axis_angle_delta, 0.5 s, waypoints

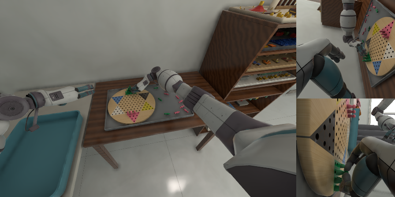R 886 -226 55, 59 61 -52, -68 73 9, 0, tips 25 43 133, 28 70 136, 9 56 78. L 730 112 266, 72 -24 -66, 12 97 -22, 119, tips 21 14 152, 30 -130 154, 6 -130 154. Base. Camera 187 -35 684, 62 -30 -72, -44 -90 0

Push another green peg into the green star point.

right position: 0.0 0.0 -0.4; rotation: -0.65 0.30 -0.70 0.1; thumb: 0.0 0.5 -0.2; index: 0.1 -0.5 -0.3; middle: 0.0 0.0 0.0
left position: 0.0 0.0 0.0; thumb: 0.0 0.0 0.0; index: 0.0 0.0 0.0; middle: 0.0 0.0 0.0
base: 0.0 0.0 0.0
